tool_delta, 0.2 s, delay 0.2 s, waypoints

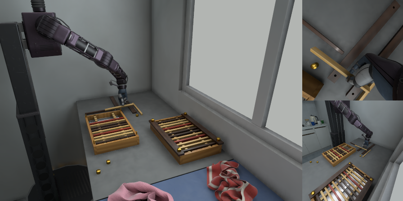R -199 576 1316, 25 60 -76, -21 80 56, 2, tips 13 28 104, 13 50 105, 5 37 55, -8 34 50, -17 32 45. Base. Camera 614, 0 38 92, 100 1 0

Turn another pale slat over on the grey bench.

R500510507499505500498t501510496i502490497m500500500r500500500l501500500
